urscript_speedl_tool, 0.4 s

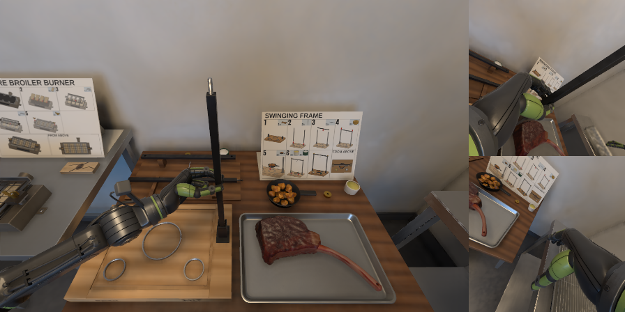R 579 401 77, 0 100 0, 10 0 100, 96, tips 15 -12 123, 21 106 124, 4 106 125, -13 107 122, -28 104 102. L -40 380 309, 100 4 1, 2 -2 -100, 11, tips 16 -34 124, 24 -60 125, 6 -60 125, -10 -43 56, -22 -42 51. Base. Head 0 43. Camera 1431, 0 68 73, 100 0 0

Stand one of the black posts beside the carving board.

speedl(in_tool([0.000, 0.000, 0.000, 0.00, 0.00, 0.00]), a=5) # right
rq_move(0) # right
set_thumb([0.000, 0.000, 0.000]) # right
set_index([0.000, 0.000, 0.000]) # right
set_middle([0.000, 0.000, 0.000]) # right
set_ring([0.000, 0.000, 0.000]) # right
set_little([0.000, 0.000, 0.000]) # right
speedl(in_tool([-0.026, -0.001, 0.000, 0.00, 0.00, 0.00]), a=5) # left
rq_move(255) # left
set_thumb([0.000, 0.000, 0.000]) # left
set_index([0.000, 0.000, 0.000]) # left
set_middle([0.001, 0.002, -0.003]) # left
set_ring([0.000, 0.000, 0.000]) # left
set_little([0.000, 0.000, 0.000]) # left
set_base([0.000, 0.000, 0.000])
set_head([0.00, 0.00])
